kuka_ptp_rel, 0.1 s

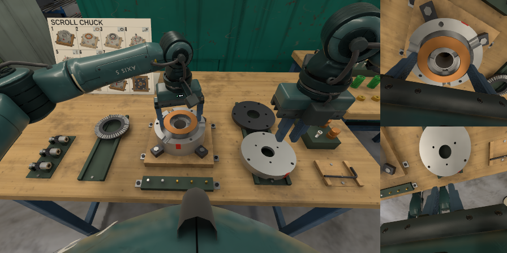R joints 102 56 -89 125 -78 96 -110, 358 -206 1040, 0 0 -100, -2 -100 0, 20. L joints 83 20 -81 89 -98 96 -99, 478 43 967, 1 0 -100, -21 98 -1, 103. Torso joints 403. Base. Head 2 47. Camera 109 2 1331, 68 2 -73, 3 -100 0

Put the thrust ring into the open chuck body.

L: PTP_REL {A1 -0.18, A2 0.18, A3 -0.11, A4 0.10, A5 -0.14, A6 -0.18, A7 -0.08}
L: GRIP(92.0)
